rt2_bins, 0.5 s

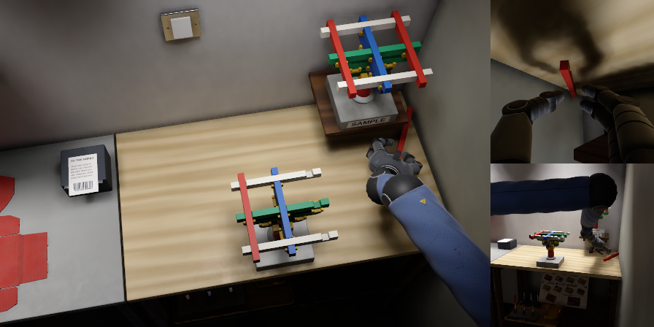R 964 -448 63, 77 -13 -62, 19 98 3, 30, tips 0 -27 177, 15 26 178, -15 25 178. Base. Camera 169 -286 1343, 44 15 -88, 30 -95 -1

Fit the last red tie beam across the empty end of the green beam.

0 120 130 123 134 161 143 209 128 128 128 128 126 128 128 127 128 128 128 128
